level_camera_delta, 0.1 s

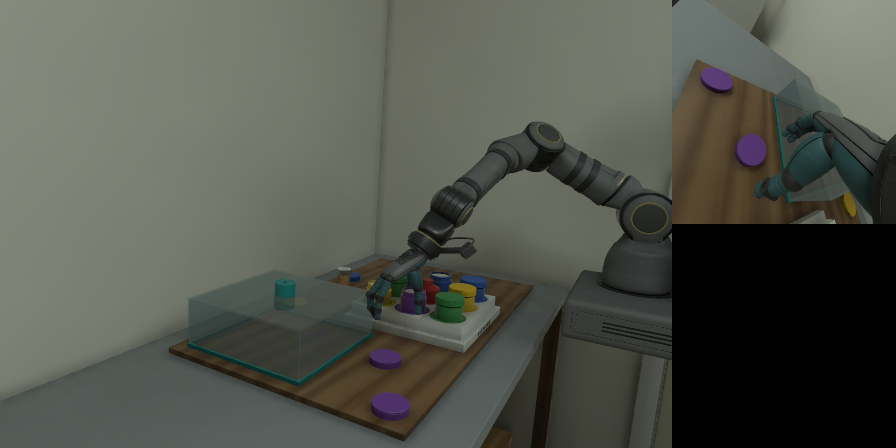R 124 319 884, 1 100 0, -94 0 -33, 70, tips 13 -2 104, 18 81 105, 4 80 105. Base. Camera 420, 1 18 98, 100 -4 0

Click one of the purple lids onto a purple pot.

R479545476500501500500t500500500i500500500m500500500 B500500500
